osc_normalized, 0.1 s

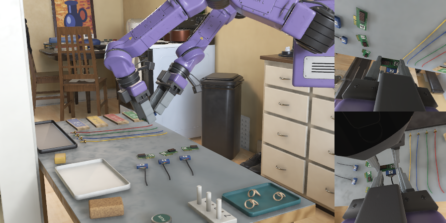R 536 220 112, 42 48 -77, 75 -66 0, 42. L 553 253 92, -27 -30 -91, 75 -66 0, 49. Camera 93 1442 411, 30 -92 -23, -95 -31 -2

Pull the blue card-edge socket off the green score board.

[0.003, 0.003, -0.005, 0.000, 0.000, 0.000, 0.11, 0.000, 0.000, 0.000, 0.000, 0.000, 0.000, 0.17]
